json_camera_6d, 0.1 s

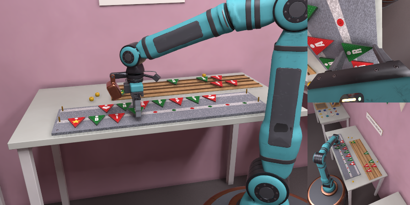R -68 28 1136, 3 93 38, 18 36 -91, 82. Camera 499, -3 -93 -38
{"arm": {"position": [-0.068, 0.028, 1.136], "rotation": [0.983, -0.094, 0.157, 0.181, 0.364, -0.913], "gripper": 0.082}}

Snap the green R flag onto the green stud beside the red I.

{"arm": {"position": [-0.068, 0.041, 1.142], "rotation": [0.983, -0.095, 0.157, 0.181, 0.364, -0.914], "gripper": 0.072}}
